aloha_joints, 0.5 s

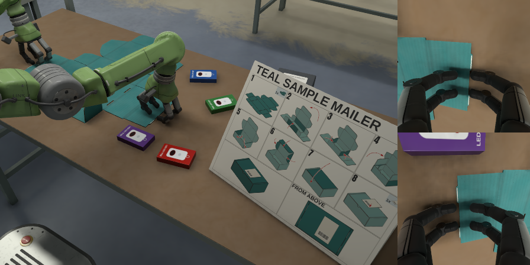R joints 16 -3 57 41 152 121 35, 521 -262 782, 1 24 -97, 2 97 24, 21, tips 18 -19 130, 18 18 131, -18 18 131, -18 -18 130. L joints 17 3 51 42 56 -123 -64, 530 278 782, -1 -24 -97, 2 97 -24, 20, tips 18 18 131, 18 -18 131, -18 -18 131, -18 18 131. Torso joints 690. Base. Camera -156 -833 1494, 63 39 -67, 53 -85 0
[0.303, 0.048, 0.883, 0.727, 0.980, -2.149, -1.116, 0.16, 0.018, 0.018, 0.131, 0.018, -0.018, 0.131, -0.018, -0.018, 0.131, -0.018, 0.018, 0.131, 0.278, -0.054, 0.990, 0.719, 2.652, 2.115, 0.613, 0.16, 0.018, -0.019, 0.130, 0.018, 0.018, 0.131, -0.018, 0.018, 0.131, -0.018, -0.018, 0.130, 0.690, 0.000, 0.000, 0.000]

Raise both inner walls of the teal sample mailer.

[0.284, 0.020, 0.924, 0.734, 1.000, -2.174, -1.076, 0.16, 0.018, 0.018, 0.131, 0.018, -0.017, 0.131, -0.018, -0.017, 0.131, -0.018, 0.019, 0.131, 0.257, -0.077, 1.017, 0.737, 2.640, 2.144, 0.623, 0.16, 0.018, -0.018, 0.131, 0.018, 0.018, 0.131, -0.018, 0.018, 0.131, -0.018, -0.018, 0.131, 0.690, 0.000, 0.000, 0.000]
